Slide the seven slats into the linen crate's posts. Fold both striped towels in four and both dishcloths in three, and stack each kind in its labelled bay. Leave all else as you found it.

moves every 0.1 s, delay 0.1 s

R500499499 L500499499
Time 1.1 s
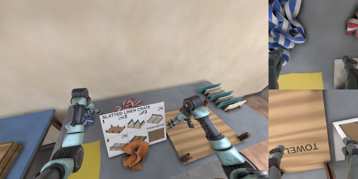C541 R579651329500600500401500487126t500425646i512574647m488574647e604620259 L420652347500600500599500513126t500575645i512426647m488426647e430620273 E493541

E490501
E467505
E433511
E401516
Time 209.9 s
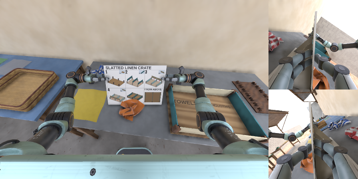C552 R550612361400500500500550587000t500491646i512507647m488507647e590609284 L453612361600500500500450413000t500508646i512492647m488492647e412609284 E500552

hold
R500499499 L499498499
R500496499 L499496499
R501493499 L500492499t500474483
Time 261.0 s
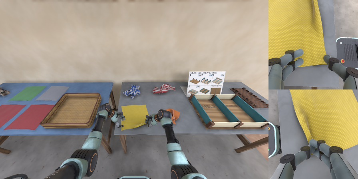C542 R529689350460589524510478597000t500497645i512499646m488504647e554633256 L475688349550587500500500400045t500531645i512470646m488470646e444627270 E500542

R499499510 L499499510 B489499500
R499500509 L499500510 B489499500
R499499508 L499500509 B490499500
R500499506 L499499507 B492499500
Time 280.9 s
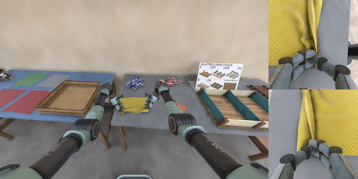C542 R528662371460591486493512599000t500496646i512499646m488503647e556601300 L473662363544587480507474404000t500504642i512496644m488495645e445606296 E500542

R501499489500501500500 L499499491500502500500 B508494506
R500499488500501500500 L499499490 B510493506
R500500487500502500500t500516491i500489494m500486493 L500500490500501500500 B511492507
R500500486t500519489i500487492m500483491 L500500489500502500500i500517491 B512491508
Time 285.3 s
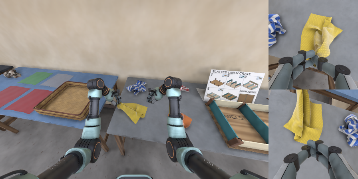C542 R528627360457587524499473596000t500504641i512496644m488497644e552621280 L471631360542588522501524403000t500505642i512496644m488495645e447621279 E500542

L500499499
Ri500508502
Rt500490503m500508502
Ri500509503
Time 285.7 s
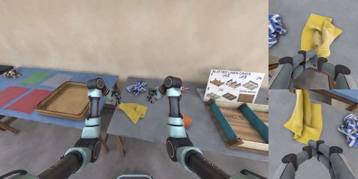C542 R528627361457587524499473596000t500504642i512496643m488496643e553621280 L471631360542588522501524403000t500505642i512496644m488495645e447621280 E500542

Rt500490504m500509504
Rt500491503
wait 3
Rt500492503
hold
Rt500491503m500510505
Ri500511505
Rt500491502m500511505
hold
R500501499500500499500t500489503i500514506m500514506 L498501498500501500500
R500504500499500498500t500479504i500524507m500524507 L496502495
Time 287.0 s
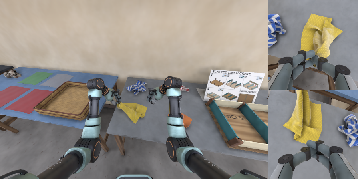C542 R528627361457587524499473596000t500501639i512494641m488494641e553621280 L471631360542588522501524403000t500505642i512496644m488495645e447621280 E500542

R499508502497499497500t500468504i500535507m500535507 L491505490499502500500
R500511503495498495500t500465505i500534508m500533507 L487507486498504499500
R500514504494497494500i500530505m500527504 L485509483497505499500
R500515504494497493500t500490501m500511500 L484509483496505499500
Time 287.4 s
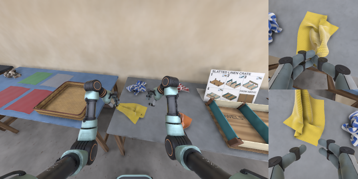C542 R528631362462591519496478597034t500472644i512523648m488523648e551619282 L467633356543588518497522402000t500505642i512496644m488495645e443623278 E500542

R501513503495498494500t500498500i500506499 L486508485497504500500
R501509502496498496500t500501501i500501499m500501499 L489506488498503500500
R500506500498499498500t500502501i500499499 L494503492
Rt500502501m500499500 L498501496499501500500
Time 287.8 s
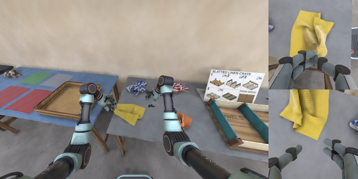C542 R528637363468594511491486599047t500467644i512531648m488530648e549616285 L462637350545589513492518402000t500505642i512496644m488495645e436625274 E500542

R500500499m500499499
R501499499500500500500t500501500i500499499
Rt500501500
R500499499t500501500i500499500
Rt500501500 L501500501 B499500500
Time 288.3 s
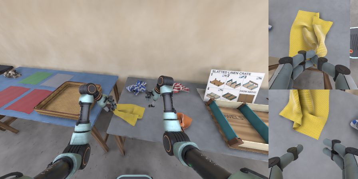C542 R528637363468594511491486599044t500469645i512529647m488529647e549616285 L462637350545589512491518402000t500505642i512496644m488495645e435625274 E500542

Rm500499500 L502500502 B498501501
Rt500501501i500499500 L504499504 B496502502
R500499499 L505499505 B494502503
L506499507 B492503503
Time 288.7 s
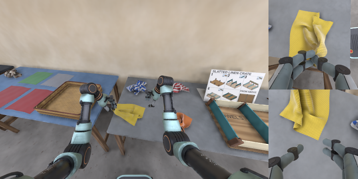C542 R528637363468594511491486599042t500470645i512529647m488529647e549616285 L462637351545589512491517402000t500505642i512496644m488495645e436624275 E500542

Rt500501500 L507499509500501500500 B491503504
L508498511 B490504505
L509499512501501500500 B488504505
L510499513501501500500 B487505505
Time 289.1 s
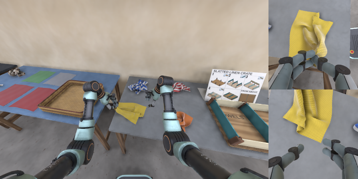C542 R528637363468594511491486599041t500470646i512529647m488528647e548616285 L465637354545589511491517402000t500505642i512496644m488495645e439622278 E500542

L510499513500501500500 B486505506
L512499515500501500500 B486505507
L512500516501501500500 B485505507
L513499516501502500500 B484505507
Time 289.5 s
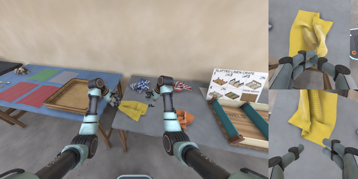C542 R528637363468594511491486599041t500471646i512529647m488528647e549616285 L470637361545589511489517402000t500505642i512496644m488495645e443619283 E500542

L513499516 B484506507
L513499516500501500500 B484506507
L513499515500501500500 B484506507
L512499516500501500500 B484505507
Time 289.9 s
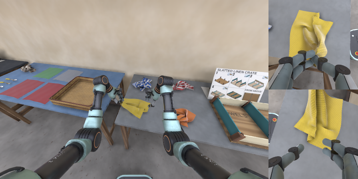C542 R528637363468594511491486599041t500471646i512529647m488528647e549616285 L475637369545589510487517402000t500505642i512496644m488495645e447614289 E500542

L512498514501501500500 B486505506
L512499514501501500500 B486505506
L511500513501501500500 B487505506
L510500512500501500500 B488505505
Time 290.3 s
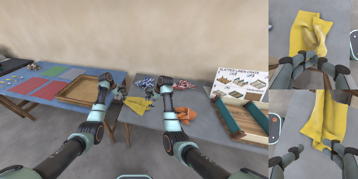C542 R528637363468594511491486599041t500471646i512529647m488528647e549616285 L481637375545589509485518403000t500505642i512496644m488495645e450608294 E500542

L510498511 B489504505
L508498509501501499500 B490503504
L507499508 B491503504
L506499505500501500500 B493503503
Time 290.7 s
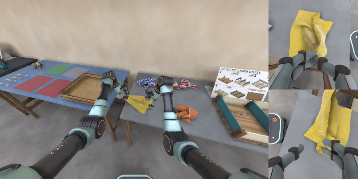C542 R528637363468594511491486599041t500471646i512529647m488528647e549616285 L485637380546589508484518403000t500505642i512496644m488495645e452602298 E500542

L504499504 B495502502
L503500503 B497501501
hold
L501499500
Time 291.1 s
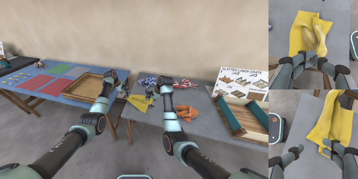C542 R528637363468594511491486599041t500471646i512529647m488528647e549616285 L487637382546589508483517403000t500505642i512496644m488495645e452599300 E500542

hold
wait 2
R500500499 L500500499
Re500497499 Le500496500
Re501493497 L500500499e500492499
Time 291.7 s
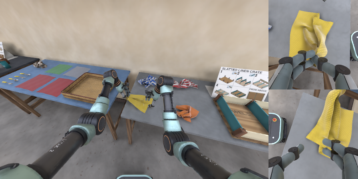C542 R528637363468594511491486599041t500471646i512529647m488528647e549616285 L487637383546589508483518403000t500505642i512496644m488495645e452599300 E500542

Re501490496 Le499489499
Re501489495 Le499487498
Re501486494 Le499484499
Re501485494 Le499482499
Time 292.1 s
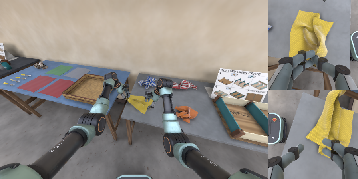C542 R528642363468594511491486599041t500471646i512529647m488528647e549618283 L487642383546589508483518403000t500505642i512496644m488495645e452600299 E500542

Re501485494 Le499482499
Re501485495 Le499483499
Re501486496 Le499483500
R500499499e501488497 L500498499e499485500
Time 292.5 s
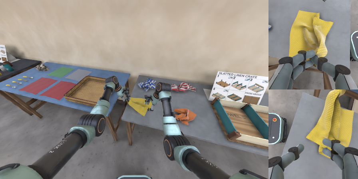C542 R528650363468594511491486599041t500471646i512529647m488528647e549620281 L487650383546589508483517403000t500505642i512496644m488495645e452601299 E500542

Re501492498 Le499489500
hold
hold
hold
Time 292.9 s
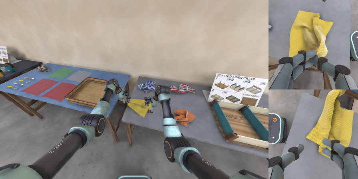C542 R528655363468594511491486599041t500471646i512529647m488528647e550620280 L487655383546589508483517403000t500505642i512496644m488495645e452601299 E500542

hold
hold
R498502501499502499500
R497506504498504497500
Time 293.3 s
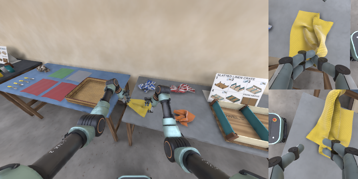C542 R528655363468594511491486599041t500471646i512529647m488528647e550620280 L487655383546589508483518403000t500505642i512496644m488495645e452601299 E500542

R495512508496508495500
R493517510495510494500
R492520509494511493500
R493522507494511493500
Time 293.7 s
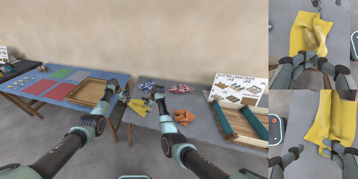C542 R526661367476597507502493600041t500471646i512529647m488528647e547617283 L487655383546589508483518403000t500505642i512496644m488495645e452601299 E500542

R494523505495511493500
R493525503496511492500
R493527501497508489500
R494528500498505488500
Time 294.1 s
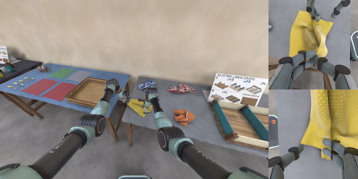C542 R523672369489599502518500598041t500471646i512529647m488528647e543612288 L487655382546589508483518403000t500505642i512496644m488495645e452601299 E500542

R496524500500503491500
R499518499500501495500
R500510499
hold
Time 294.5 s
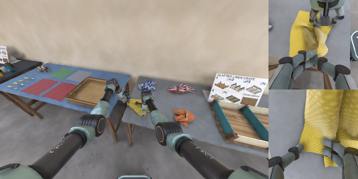C542 R522681369500600501521499598041t500471646i512528647m488528647e540607292 L487655382546589508483518403000t500505642i512496644m488495645e452601299 E500542

hold
R500501498500500500500
hold
hold
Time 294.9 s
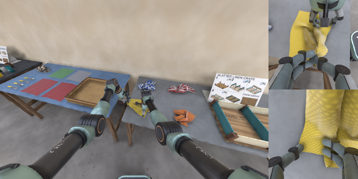C542 R522682369500600502521498598040t500471646i512528647m488528646e540606293 L487655383546589508483518403000t500505642i512496644m488495645e452601299 E500542

R500501499t500505500i500495500m500495500
R500501500500500500500
R501501501t500505500i500495500
Rt500505500i500495500m500496500
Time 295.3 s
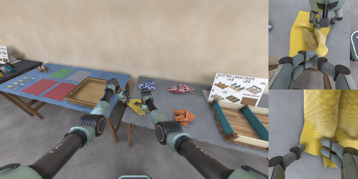C542 R522682370500600502521498598033t500475646i512524646m488524646e539606293 L487655383546589508483518403000t500505642i512496644m488495645e452601299 E500542

R501501500t500505500i500495500m500496500
R501501500t500505500m500496500
R501501501500500500500t500505500i500496500m500496500
Rt500505500i500496500m500496500
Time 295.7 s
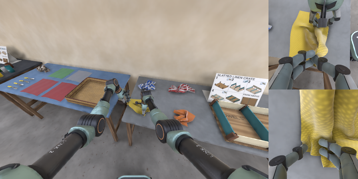C542 R523682371500600502521498598022t500480645i512520646m488520646e540604294 L487655383546589508483518403000t500505642i512496644m488495645e452601299 E500542

R501500500t500505500i500496500m500496500
R501500500501500500500t500505500i500496500m500496500
R501501501t500505500i500496500m500496500
Rt500505500i500496500m500496500
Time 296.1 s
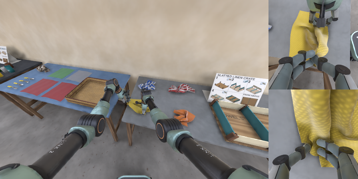C542 R523682372501600503521497598012t500487645i512515646m488515646e540604295 L487655383546589508483518403000t500505642i512496644m488495645e452601299 E500542

R501500501t500505500i500496500m500496500
R501500501501500500500t500505500i500496500m500496500
R501501501t500505500i500496500m500496500
R501501500501500500500t500505500i500496500m500496500
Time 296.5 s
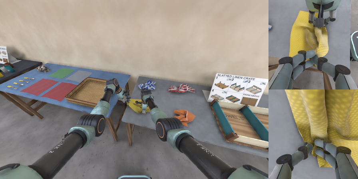C542 R523682373501600504521496598003t500492646i512511646m488511646e540603295 L487655383546589508483518403000t500505642i512496644m488495645e452601299 E500542

R501501500t500500499i500495500m500495500
Rt500500499m500494500
Ri500494499m500494499
Ri500494499m500493499
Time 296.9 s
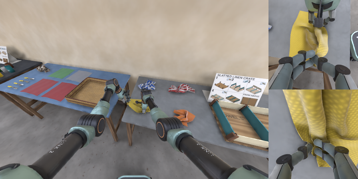C542 R523681373501600505521495598002t500490646i512509647m488509647e540603296 L487655383546589508483518403000t500505642i512496644m488495645e452601299 E500542

Rt500502499i500494499m500493499
Ri500493499m500498499
Ri500493499
Rt500508497i500494497m500493497
Rt500519491i500487493m500484493
Rt500529483i500479488m500476488
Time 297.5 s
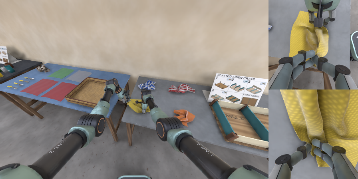C542 R523681374501600505521495598001t500488646i512505648m488508647e540603296 L487655383546589508483518403000t500505642i512496644m488495645e452601299 E500542

Rt500531480i500476486m500474486
hold
Rt500530481
hold
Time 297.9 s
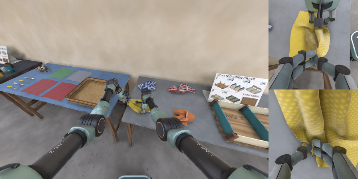C542 R523681373501600505521495598000t500490646i512505647m488507647e540603296 L487655383546589508483518403000t500505642i512496644m488495645e452601299 E500542

hold
R500500498
R500499498
hold
R500499498
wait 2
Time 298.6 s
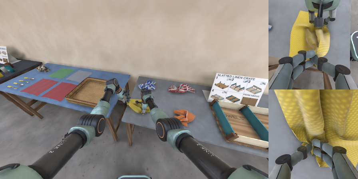C542 R523681373501600505521495598000t500490646i512505647m488507647e540603295 L487655383546589508483518403000t500505642i512496644m488495645e452601299 E500542

hold
hold
hold
R500499498
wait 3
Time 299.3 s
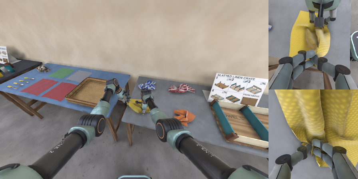C542 R523681373501600505521495598000t500490646i512505647m488507647e540603295 L487655382546589508483518403000t500505642i512496644m488495645e452601299 E500542

R501495498500500501500
R502490497499499503500
R505484496498499505500
R507480496498500506500
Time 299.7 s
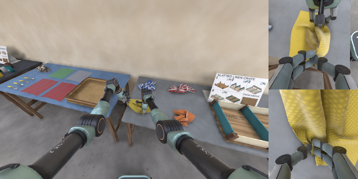C542 R523679372499600504520496598000t500490646i512505647m488506647e540605294 L487655382546589508483518403000t500505642i512496644m488495645e452601299 E500542

R509479496499500506500
R510479495500500506500
R509484495501500505500
R507488496501500504500
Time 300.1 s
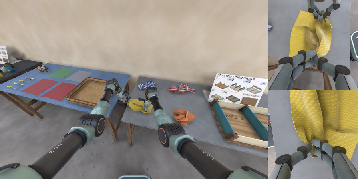C542 R526671371490599503520499598000t500490646i512505647m488506647e544610290 L487655382546589508483518403000t500505642i512496644m488495645e452601299 E500542

R503494498500500502500
hold
hold
hold
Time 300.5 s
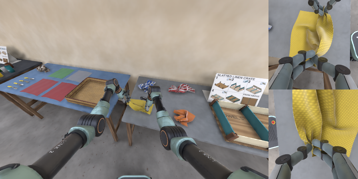C542 R528668370487599503520500598000t500490646i512505647m488506647e545612289 L487655383546589508483518403000t500505642i512496644m488495645e452601299 E500542

hold
hold
hold
hold
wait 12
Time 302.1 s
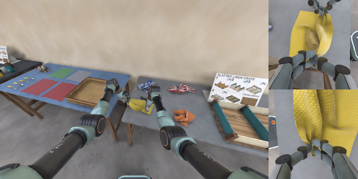C542 R528668370487599503520500598000t500490646i512505647m488506647e545612289 L487655382546589508483518403000t500505642i512496644m488495645e452601299 E500542

hold
hold
hold
hold
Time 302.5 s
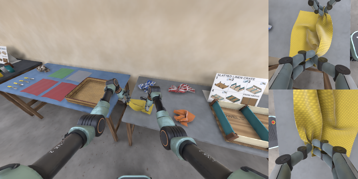C542 R528668370487599503520500598000t500490646i512505647m488506647e545612289 L487655382546589508483518403000t500505642i512496644m488495645e452601299 E500542

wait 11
Rt500529482i500478487m500476487
Rt500527484i500479488m500478488
Rt500526485i500480489m500479489
Rt500525486i500481490m500480490
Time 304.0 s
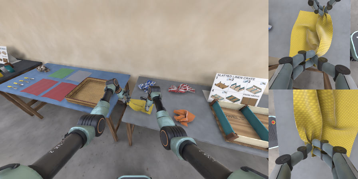C542 R528668370487599503520500598000t500489646i512506647m488506647e545612289 L487655382546589508483518403000t500505642i512496644m488495645e452601299 E500542

hold
Rt500524487i500482491m500481490
Rt500523487
Rm500481491
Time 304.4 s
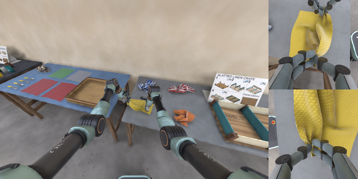C542 R528668370487599503520500598000t500489646i512506647m488506647e545612289 L487655382546589508483518403000t500505642i512496644m488495645e452601299 E500542

Rt500523488
Ri500483491
Rm500482491
hold
hold
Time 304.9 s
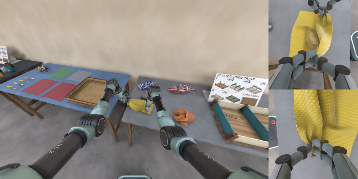C542 R528668370487599503521500598000t500489646i512506647m488506647e545612289 L487655382546589508483518403000t500505642i512496644m488495645e452601299 E500542

hold
hold
hold
hold
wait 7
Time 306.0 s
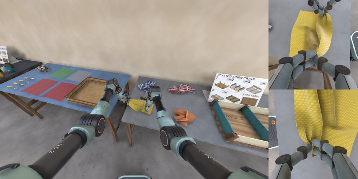C542 R528668370487599503521500598000t500489646i512506647m488506647e545612289 L487655382546589508483518403000t500505642i512496644m488495645e452601299 E500542

hold
hold
hold
hold
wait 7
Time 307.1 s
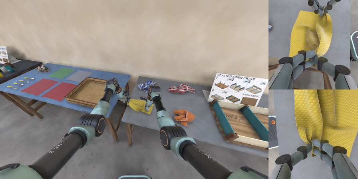C542 R528668370487599503521500598000t500489646i512506647m488506647e545612289 L487655382546589508483518403000t500505642i512496644m488495645e452601299 E500542

hold
hold
hold
hold
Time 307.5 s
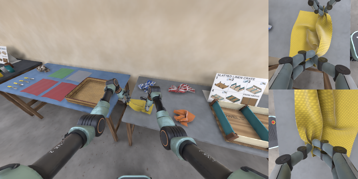C542 R528668370487599503520500598000t500489646i512506647m488506647e545612289 L487655382546589508483518403000t500505642i512496644m488495645e452601299 E500542

hold
hold
hold
hold
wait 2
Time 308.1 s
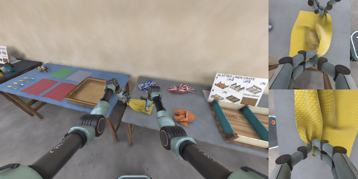C542 R528668370487599503520500598000t500489646i512506647m488506647e545612289 L487655382546589508483518403000t500505642i512496644m488495645e452601299 E500542

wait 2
R500496500501500501500 L498499498
R500492501502499502500 L496498497501499500500
R500487503503498502500 L494497497502498500500
R500482504505498503500 L493495496502497500500
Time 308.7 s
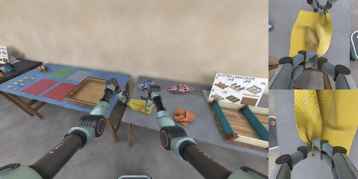C542 R528667371485599504520499598000t500489646i512506647m488506647e546612289 L486654382546588509483518403000t500505642i512496644m488495645e451602298 E500542

R500477505506497504500 L491493495503497500500
R500474504507496504500 L489491495503497500500
R500472504508496504500 L489489495503497501500
R500472503508496505500 L489488495504496501500
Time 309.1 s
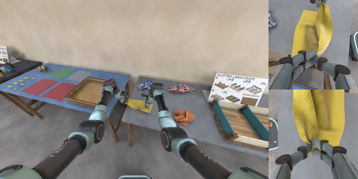C542 R528658373480597512516491598000t500489646i512506647m488506647e546613288 L482652381545588514487522403000t500505642i512496644m488495645e450608294 E500542

R499472502508496504500 L489487494504496501500
R499472501508496503500 L489484494504496501500
R499472500508495503500 L489481495505497501500
R500472500509495503500 L489480495505497501500
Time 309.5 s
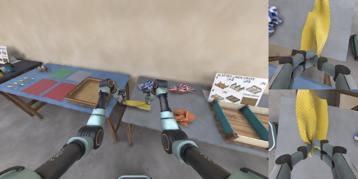C542 R527646375474594522511480597000t500489646i512506647m488506647e547615286 L477646379543588522493527404000t500505642i512496644m488495645e449613289 E500542

R500472500508496503500 L491479495504497501500
R500472500508496503500 L493479494504497501500
R500471500508496502500 L494478494505497501500
R500472498508496501500 L495477494506498501500
